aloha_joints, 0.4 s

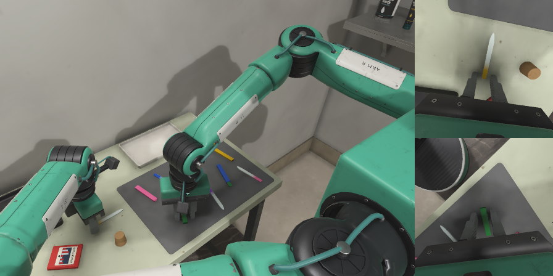R joints 100 -16 -111 86 -79 68 -56, 424 223 23, 0 0 -100, 44 90 0, 27. L joints 95 69 -109 105 -92 75 -50, 537 424 13, 0 0 -100, -100 -7 0, 27. Torso joints 555. Camera 16 495 684, 60 -48 -64, -60 -80 5
[1.654, 1.200, -1.907, 1.831, -1.612, 1.312, -0.866, 0.25, 1.741, -0.277, -1.932, 1.497, -1.370, 1.184, -0.982, 0.24, 0.555]

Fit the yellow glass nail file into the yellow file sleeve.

[1.683, 1.209, -1.882, 1.844, -1.591, 1.360, -0.867, 0.25, 1.798, -0.195, -1.922, 1.535, -1.316, 1.209, -0.707, 0.24, 0.555]
